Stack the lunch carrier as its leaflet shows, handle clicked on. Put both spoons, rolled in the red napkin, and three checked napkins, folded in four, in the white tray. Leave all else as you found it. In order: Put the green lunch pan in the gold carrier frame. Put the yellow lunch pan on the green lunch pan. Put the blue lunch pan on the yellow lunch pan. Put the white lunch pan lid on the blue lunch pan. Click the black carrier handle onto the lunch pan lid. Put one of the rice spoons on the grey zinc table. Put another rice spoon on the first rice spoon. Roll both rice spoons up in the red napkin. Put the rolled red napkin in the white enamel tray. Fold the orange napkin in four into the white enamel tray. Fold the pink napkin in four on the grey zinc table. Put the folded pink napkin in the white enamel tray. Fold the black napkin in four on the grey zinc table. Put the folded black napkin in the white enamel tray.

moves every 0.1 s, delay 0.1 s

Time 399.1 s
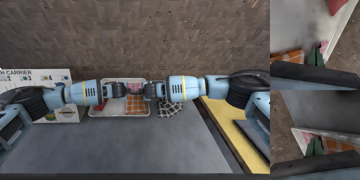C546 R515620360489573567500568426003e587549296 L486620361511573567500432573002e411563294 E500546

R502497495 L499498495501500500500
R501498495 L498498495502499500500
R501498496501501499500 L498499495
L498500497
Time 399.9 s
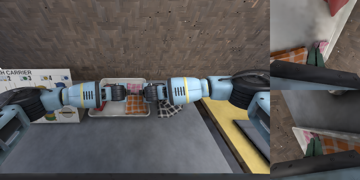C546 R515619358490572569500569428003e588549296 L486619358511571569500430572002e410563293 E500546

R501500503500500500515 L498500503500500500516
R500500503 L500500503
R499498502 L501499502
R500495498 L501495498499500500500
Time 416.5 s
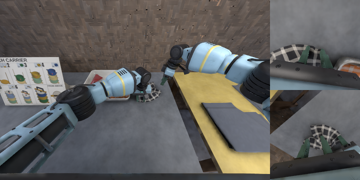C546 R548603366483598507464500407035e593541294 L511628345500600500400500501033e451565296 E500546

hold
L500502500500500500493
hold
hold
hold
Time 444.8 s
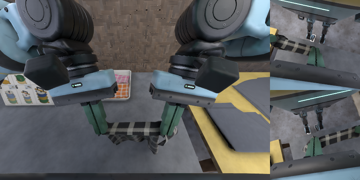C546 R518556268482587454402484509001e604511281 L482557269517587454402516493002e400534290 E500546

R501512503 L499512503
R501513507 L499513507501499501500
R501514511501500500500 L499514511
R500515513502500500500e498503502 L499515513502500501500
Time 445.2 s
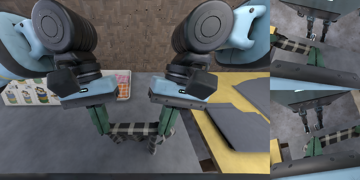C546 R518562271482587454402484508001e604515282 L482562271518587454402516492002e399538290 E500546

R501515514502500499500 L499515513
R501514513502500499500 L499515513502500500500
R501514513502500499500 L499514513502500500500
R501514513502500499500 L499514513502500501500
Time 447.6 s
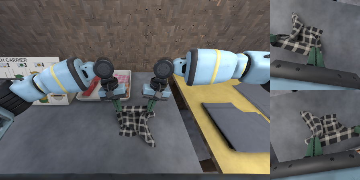C546 R518601311482595476402483504001e596532292 L482601311517596476402517497002e402555292 E500546

R501518517504501500500e495506503 L499518517504500500500
R501519517504501499500 L499518517503499500500
R501517518504500499500 L499517518504499500500
R501519518504500499500 L499519517504500501500
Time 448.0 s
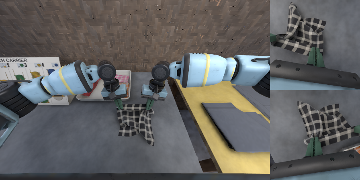C546 R518608318482597481402483504001e594535293 L482608318518597481402518497002e404558292 E500546

R501518517504500500500 L499518517504500501500
R501518517504500500500 L499518518504500501500
R501518517504500500500 L499518518504499500500
R501518518504500499500 L499518517504499500500
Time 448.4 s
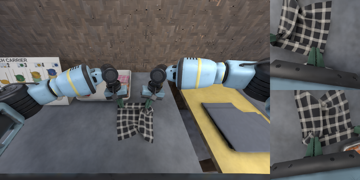C546 R518616325482597487402482502001e591539294 L482616325518597486402518498002e407561292 E500546

R501517517504501499500 L499518517504500500500e505503502
R501514514e492504503 L499514514503500501500
R501510510e494503502 L499509510
R501506509501500500500 L499507508
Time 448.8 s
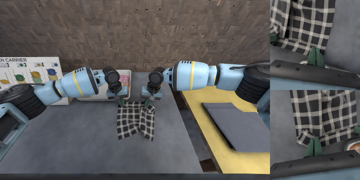C546 R518621331482598490402482502001e588542295 L482621331518598490402517499002e409561293 E500546

R501507508501500500500 L499508508501500500500
R501507508 L499507508502500500500
R501507508501500499500 L498506508
L498505505
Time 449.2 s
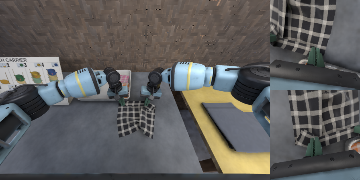C546 R518623334482598491402482502001e587544296 L482623334518598491402518499002e410562293 E500546

R501502502
L499501500
hold
R501501500500500500520 L499501500500499501520
hold
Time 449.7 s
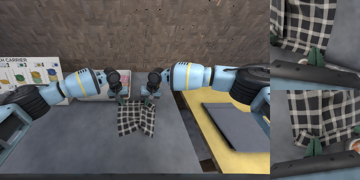C546 R518623335482598491402482502002e587544296 L482623335518598491402518499002e411563293 E500546

R501499500500500500515 L500498500500500500516
R501491499501500500500 L499491499501500500500
R502483498 L498484498
R502480497501500500500 L498480497501500500500
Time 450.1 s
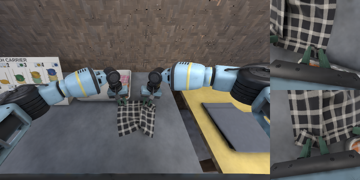C546 R519621334482598492402482502024e588542295 L481621334517598492402517499024e409561293 E500546

R502482496501500500500 L498481497501500500500
R501488498 L498488498
L499496499500500500503
hold
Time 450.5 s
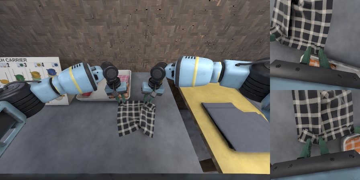C546 R519615333482598493402482502024e590539295 L481615333517598493402517499024e408559293 E500546

hold
hold
hold
R503496489501503500503e507491497 L502497490501499501500
R506492479502506499505e515484493 L503493480502497503503
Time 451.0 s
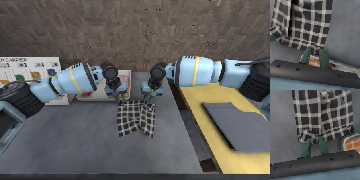C546 R519615333482598493402482502024e591538294 L481615333517598493401517499027e407558293 E500546

R507489475503507499500 L503490475503496504500
R507490474502507500500 L503491474502496504500
R507490475502507500500 L503492475502496504500
R507490476502507500503 L503492476502496504500
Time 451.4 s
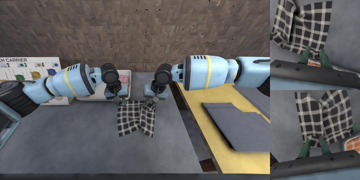C546 R522610322482598499402483512029e599532290 L482611322512599497401512494030e405556292 E500546

R506490475502507500500 L503491475502496503500e499491501
R506491475502507500500e511486491 L503492475501496503503e500493501
R506495475501507499500 L503497475500496503500e502496501
R505499474500507499500 L504503475500496503500
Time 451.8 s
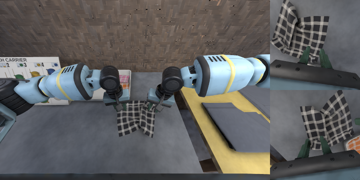C546 R525606312483598504404482521032e604526286 L483607312507600501401507488033e404554293 E500546

R504502473499508500500 L504506476499496503500
R504501473500508500503 L504506475499496502500
R505501474500507500500 L503506475499496502500
R505502473500507500503 L503506475499496502503
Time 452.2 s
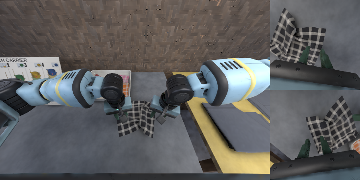C546 R526607300484598506407483532035e608525284 L485610301504600501402504482033e406555293 E500546

R504502473499508500500e505496496 L504506475500496503500
R504502475499507500500 L504506477500497502500e508502503
R502501485500504500500 L502504486499498501500
R501500495 L500500496
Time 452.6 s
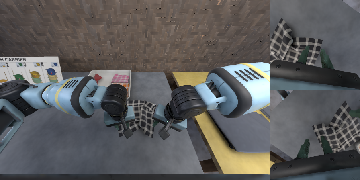C546 R528607289484598508411483542036e609524282 L486612291501600501403501477036e409556294 E500546

R500501499 L500501499
hold
hold
hold
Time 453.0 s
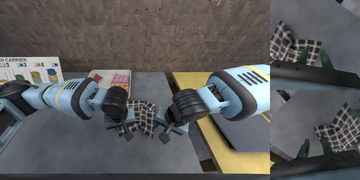C546 R528607289484598508411482542036e609524283 L486612291500600500403500476036e409556294 E500546

L501511500
L501522500500499500500
L502527500
L502525501501499500500
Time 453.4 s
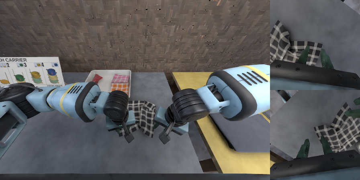C546 R528607289484598508411482542036e609524282 L486618291500600500403500475036e409559293 E500546

L501520500
L500514500
L500511500
L500510500
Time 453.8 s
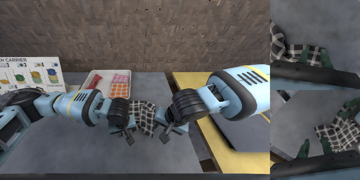C546 R528607289484598508411482542036e609524283 L487626291500600500403500475036e410565293 E500546

L500507500
hold
hold
L499504500499500500494
hold
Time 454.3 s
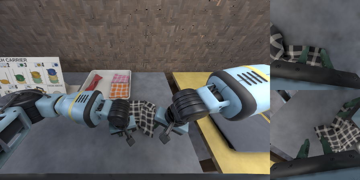C546 R528607289484598508411482542036e609524283 L487627291500600500403500475035e410565293 E500546

hold
hold
L500504500500500500496
hold
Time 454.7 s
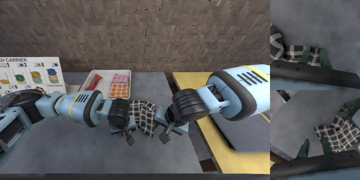C546 R528607289484598508411482542036e609524283 L487627291500600500403500475026e410565293 E500546

L499504500500500500495
hold
L499504500500500500495
hold
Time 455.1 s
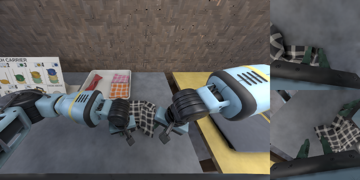C546 R528607289484598508411482542036e609524283 L487627291500600500403500475017e410565293 E500546

L500504500500499500495
hold
L499504499500500500497
hold
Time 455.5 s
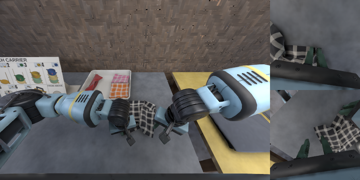C546 R528607289484598508411482542036e609524283 L487627291500600500403500474008e410565293 E500546

L499504499499500500497
hold
L500504500500500500500
hold
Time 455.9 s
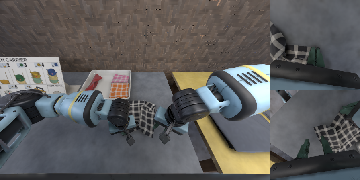C546 R528607289484598508411482542036e609524283 L487627291500600500403500475002e410565292 E500546

hold
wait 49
R497504501499500498500 L498500500501503495500
R493508502498500496500 L497497499502507491500
R490509502498500496500 L496494499502508489500e475496490
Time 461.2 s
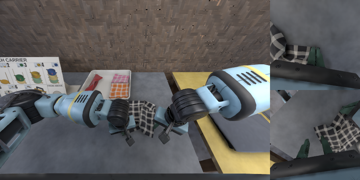C546 R527608289486599507411484542036e605524285 L486627291505600501403505478002e405566291 E500546

R490508502498500496500 L496492500502508488500
R491509502498500496500 L496494500502508489500
R491509502498500496500 L497497499501507490500
R490509502498500496500 L497498499501506490500
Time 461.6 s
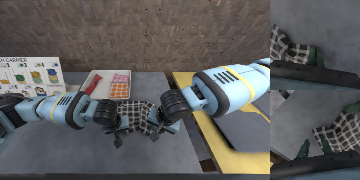C546 R524611290491600504410490542036e599525289 L485625290519598502403519488002e398565287 E500546

R489509503498500496500 L496498499500506491500
R489509503498500495500 L496498500500506491500
R491508502498500496500 L497498500501506491500
R494505501499500498500
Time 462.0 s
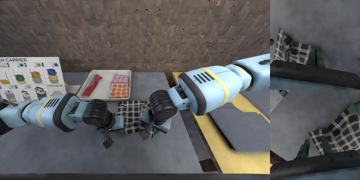C546 R519616291499600500410499543036e589528293 L484624290535594500406535498002e387566280 E500546

L499500499500501498500
hold
hold
hold
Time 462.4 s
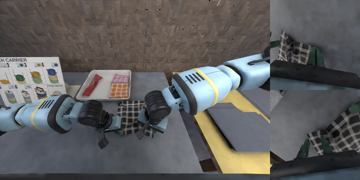C546 R518617291500600500410500543036e588528294 L483623290538593500407538500002e386566279 E500546

R500507499500497500500
R501513499500494500497
R501516498500493500500
R500515498500494500500
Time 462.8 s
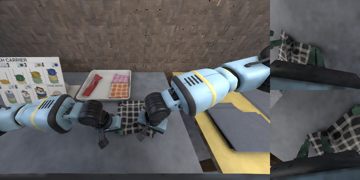C546 R518620291500600500407500538033e587531295 L483623290538593500407538500002e386566279 E500546

R500514498500496500500
R500512500
R500511500
R500510500
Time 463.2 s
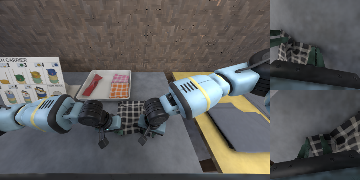C546 R518626290500600500406500533033e586535295 L483623290538593500407538500002e386566279 E500546

R500506500
hold
hold
R501503500500500500493
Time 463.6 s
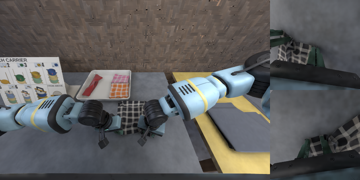C546 R518627290500600500406500533033e586535296 L483623290538593500407538500002e386566279 E500546

hold
hold
R500503500
R500503500500500500496
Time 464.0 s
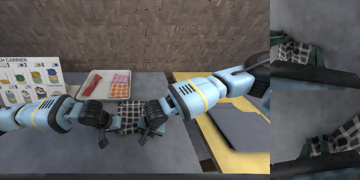C546 R518627290500600500406500533026e586535296 L483623290538593500407538500002e386566279 E500546

hold
R500503500500500500495
hold
R501503500500500500495
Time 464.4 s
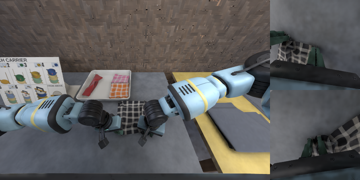C546 R518627290500600500406500533018e586535296 L483623290538593500407538500002e386566279 E500546

hold
R501503500500500500496
hold
R500503500499501500497
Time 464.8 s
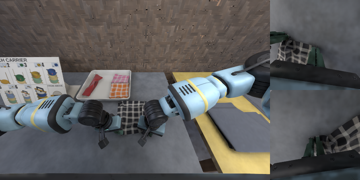C546 R518627290500600501405500533008e586535296 L483623290538593500407538500002e386566279 E500546

Re498499500
R500503500500500500500
hold
hold
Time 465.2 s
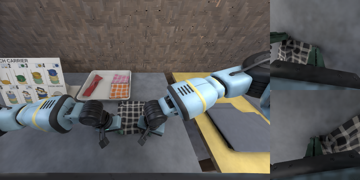C546 R518629291500600500406500533002e586536296 L483625290538593500407538500002e386567279 E500546

hold
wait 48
R501498499500498501500 L500497501500500502500
R502492499500496501500 L500494501500500504500
R502488501500494501500 L499492501500500505500
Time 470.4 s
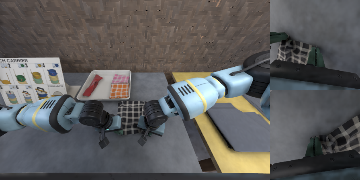C546 R518628291499600500405499531002e587535295 L483624290536593500407536500002e388566280 E500546

R502486501500494501500 L499492500500500505500
R501486500500495502500 L499492500500500505500
R501486500501495502500 L499491501500500505500
R503482503501494502500 L498485504500500505500
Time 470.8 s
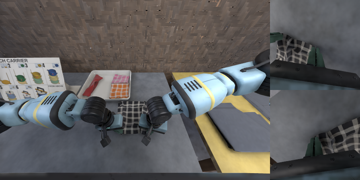C546 R519622291497600501403497523002e590531294 L483620291529596500404529500002e390563283 E500546

R504477506500493501500 L497479506500500506500
R504474507500493501500 L496476508500500506500
R504474508500493502500e511484491 L495475508500500506500
R504474508500493502500 L495475508500500507500
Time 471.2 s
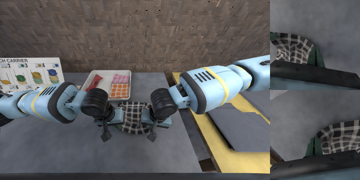C546 R520612293495600501401495513002e595525291 L481611293521598500402521500002e393556286 E500546

R504474508500493502500 L495475507499500507500e508479509
R504474507500493502500 L495475507499500507500e509478508
R504475507500493501500 L496476508500500506500
R502474511 L497475511
